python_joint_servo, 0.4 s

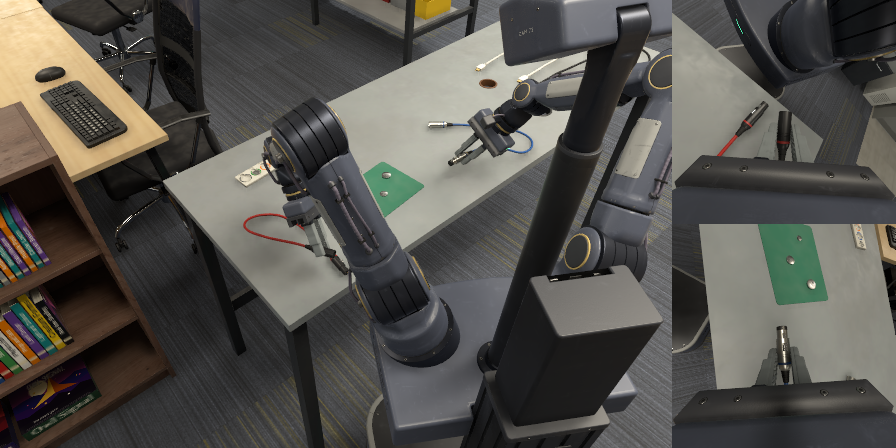R joints 11 29 21 103 4 37 59, 498 -77 68, 19 55 -81, 79 41 46, 18. L joints 8 10 -15 113 -13 87 53, 236 316 80, -55 -23 -80, -79 45 41, 18. Torso joints 456. Base. Camera -498 349 912, 69 -6 -72, -13 -99 -4
right.servo_j([0.186, 0.511, 0.367, 1.789, 0.062, 0.648, 1.034])
right.gripper.move(0.018)
left.servo_j([0.146, 0.174, -0.254, 1.976, -0.234, 1.515, 0.933])
left.gripper.move(0.018)
torso.move(0.456)
base.move(0.000, 0.000, 0.000)

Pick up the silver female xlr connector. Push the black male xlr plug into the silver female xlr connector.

right.servo_j([0.255, 0.446, 0.509, 2.032, 0.175, 0.325, 0.927])
right.gripper.move(0.000)
left.servo_j([0.119, 0.268, -0.267, 1.902, -0.119, 1.589, 1.188])
left.gripper.move(0.000)
